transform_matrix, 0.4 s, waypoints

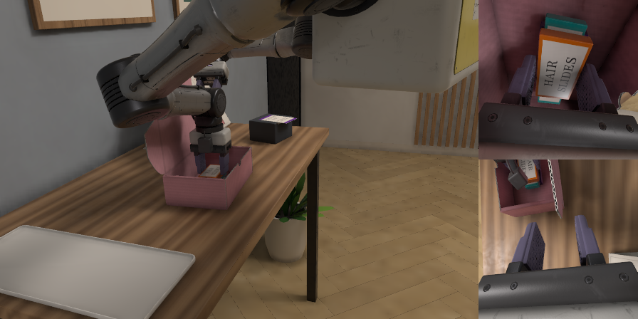R 646 -219 990, -29 66 -70, 92 39 -1, 40. L 489 -58 836, 0 0 -100, -92 -38 0, 52. Base. Camera -195 646 1207, 61 -72 -34, -78 -63 -5
right matrix: -0.260 0.922 -0.286 0.646 0.645 0.386 0.659 -0.219 0.718 -0.013 -0.696 0.990; gripper: 0.040
left matrix: 0.384 -0.923 0.001 0.489 -0.923 -0.384 0.000 -0.058 0.000 -0.001 -1.000 0.836; gripper: 0.052
base: 0.000 0.000 0.000

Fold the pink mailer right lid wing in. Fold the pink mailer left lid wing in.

right matrix: -0.258 0.923 -0.287 0.644 0.647 0.386 0.657 -0.213 0.717 -0.016 -0.697 0.984
left matrix: 0.381 -0.924 0.043 0.476 -0.917 -0.383 -0.108 -0.018 0.116 0.002 -0.993 0.912; gripper: 0.062
